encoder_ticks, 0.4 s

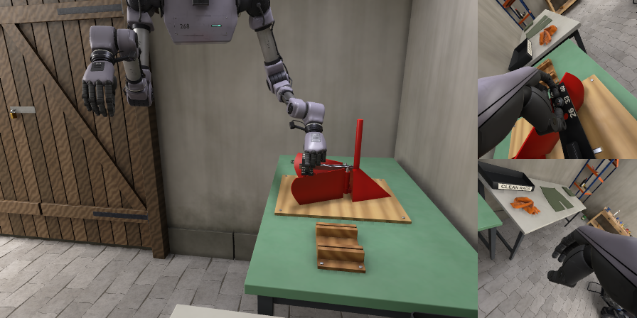R joints 8 5 124 5 -94 3, 474 -290 395, 0 0 -100, 100 0 0, 27, tips 15 26 125, 22 68 126, 5 68 125, -13 68 121, -33 69 109. L joints -18 19 97 31 -44 -20, 356 351 127, -2 0 -100, -96 29 1, 11, tips 15 -28 109, 23 -66 110, 5 -43 74, -11 -40 65, -27 -38 59. Torso joints 732. Base. Camera 1425 -64 516, -95 14 -29, 15 99 -3
2136,2109,3455,2099,974,2082,27,15,26,125,22,68,126,5,68,125,-13,68,121,-33,69,109,1839,2270,3157,2404,1546,1816,11,15,-28,109,23,-66,110,5,-43,74,-11,-40,65,-27,-38,59,732,0,0,2048

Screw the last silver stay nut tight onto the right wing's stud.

2136,2109,3455,2098,974,2081,27,15,26,125,23,68,126,5,68,125,-13,69,122,-33,68,109,1836,2100,3106,1796,1538,2570,11,15,-28,109,22,-66,110,5,-43,74,-12,-40,65,-27,-38,59,733,0,0,2048
